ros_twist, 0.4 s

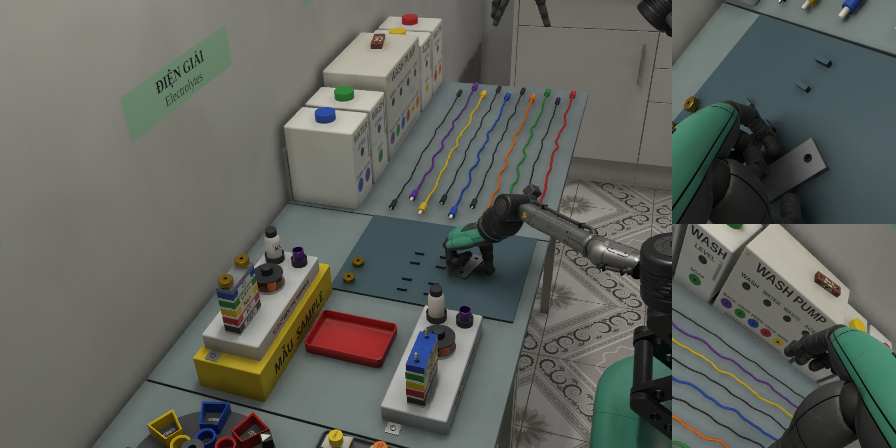R 518 -297 339, 0 0 -100, 100 0 0, 96, tips 15 -12 123, 21 106 124, 4 106 125, -13 107 122, -28 104 102. L 523 241 5, 0 0 -100, -94 34 0, 23, tips 16 -21 106, 17 -73 108, 6 -44 75, -10 -40 66, -21 -39 59. Base. Camera 292 1412 929, 34 -76 -56, -93 -35 -8

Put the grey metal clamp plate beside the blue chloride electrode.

right_twist: {linear: {x: 0.000, y: 0.000, z: 0.000}, angular: {x: 0.00, y: 0.00, z: 0.00}}
right_gripper: {position: 0.096}
right_thumb: {thumb_x: 0.000, thumb_y: 0.000, thumb_z: 0.000}
right_index: {index_x: 0.000, index_y: 0.000, index_z: 0.000}
right_middle: {middle_x: 0.000, middle_y: 0.000, middle_z: 0.000}
right_ring: {ring_x: 0.000, ring_y: 0.000, ring_z: 0.000}
right_little: {little_x: 0.000, little_y: 0.000, little_z: 0.000}
left_twist: {linear: {x: 0.001, y: 0.001, z: -0.001}, angular: {x: 0.00, y: 0.00, z: 0.00}}
left_gripper: {position: 0.016}
left_thumb: {thumb_x: 0.002, thumb_y: -0.015, thumb_z: 0.001}
left_index: {index_x: 0.003, index_y: 0.014, index_z: 0.002}
left_middle: {middle_x: 0.000, middle_y: 0.000, middle_z: 0.000}
left_ring: {ring_x: 0.000, ring_y: 0.000, ring_z: 0.000}
left_little: {little_x: 0.000, little_y: 0.000, little_z: 0.000}
cmd_vel: {linear: {x: 0.000, y: 0.000}, angular: {z: 0.000}}
